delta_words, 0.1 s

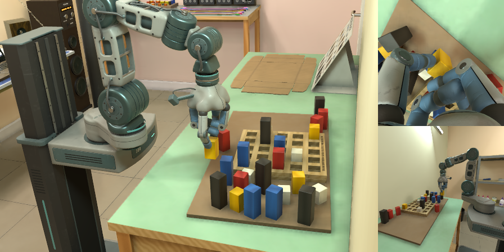R 23 530 1053, 1 100 0, 36 0 93, 28, tips 0 -24 157, -15 0 128, 0 23 158, 23 0 97. Base. Camera 1536, -3 42 91, 100 7 0

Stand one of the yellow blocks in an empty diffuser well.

R right 44 up 12 away 14 ccw 2 close 15t500503499i498500498m500493497r501500502 B500500500
